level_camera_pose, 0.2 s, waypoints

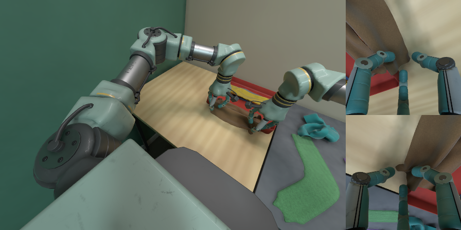R 371 430 290, -2 100 1, 66 0 75, 37, tips 0 -26 146, 23 13 147, -23 13 147. L 214 429 420, 2 100 -1, -62 0 -78, 37, tips 0 26 147, 22 -13 147, -23 -13 147. Base. Camera 482, 0 77 64, 100 0 0
R593608323498600501566500575037t500500500i500500500m500500500 L553607355502600499438500422037t500500500i500500500m500500500 B500500500

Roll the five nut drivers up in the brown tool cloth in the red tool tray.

R592610323500600500564500577037i500501500m499501500 L554610354501600500436501423037
